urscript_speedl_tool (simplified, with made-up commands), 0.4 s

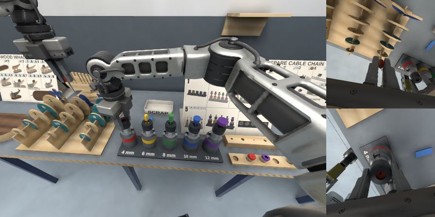R -147 309 273, 0 100 0, 26 0 97, 41. L -344 175 360, 0 100 0, 99 0 13, 10. Base. Camera 462, 0 66 75, 100 0 0

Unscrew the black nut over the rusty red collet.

right: speedl(in_tool([0.001, 0.000, 0.000, 0.00, 0.00, -0.01]), a=5)
right: rq_move(125)
left: speedl(in_tool([0.000, 0.000, 0.000, 0.00, 0.00, 0.00]), a=5)
left: rq_move(255)
set_base([0.000, 0.000, 0.000])
